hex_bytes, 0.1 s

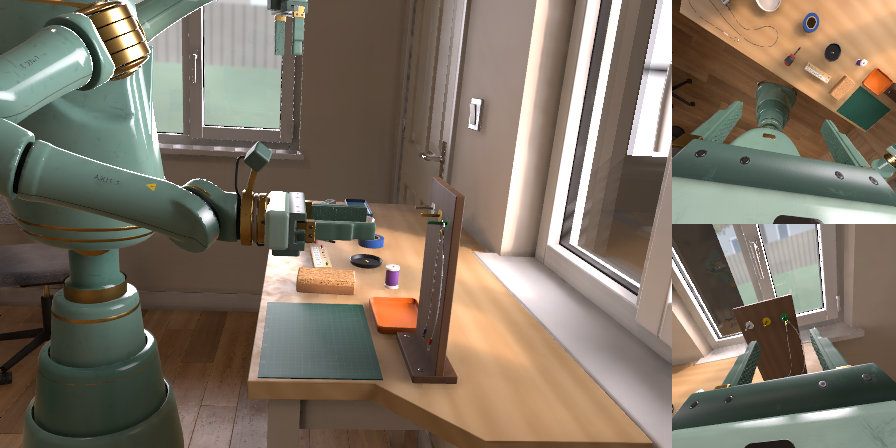R 43 182 683, 100 0 8, 8 1 -100, 70. L -108 -44 1263, 0 100 0, 39 0 -92, 110. Camera 1279, 2 26 96, 100 -6 0

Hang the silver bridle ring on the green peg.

done
